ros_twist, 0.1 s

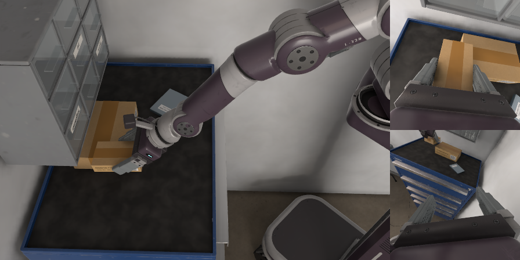R 335 9 212, 50 75 -44, 86 -33 40, 94. L 460 610 105, 54 52 -66, 70 -72 1, 77. Camera -28 823 819, 46 -43 -78, -69 -73 0

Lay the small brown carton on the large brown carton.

right_twist: {linear: {x: -0.002, y: -0.002, z: 0.001}, angular: {x: 0.00, y: 0.00, z: 0.00}}
right_gripper: {position: 0.094}
left_twist: {linear: {x: 0.157, y: -0.053, z: 0.005}, angular: {x: 0.00, y: 0.00, z: 0.00}}
left_gripper: {position: 0.063}
